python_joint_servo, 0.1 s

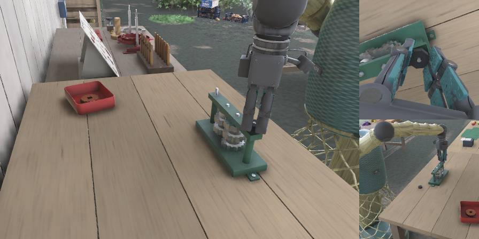R joints 123 -16 75 80 -53 -74 107, 549 416 133, 0 0 -100, 35 94 0, 27. Torso joints 521. Base. Camera 742 909 418, -6 -86 -50, -100 4 4
arm.servo_j([2.138, -0.271, 1.301, 1.404, -0.933, -1.296, 1.861])
arm.gripper.move(0.027)
torso.move(0.521)
base.move(0.000, 0.000, 0.000)

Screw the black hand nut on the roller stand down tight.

arm.servo_j([2.158, -0.275, 1.282, 1.404, -0.905, -1.280, 2.021])
arm.gripper.move(0.000)
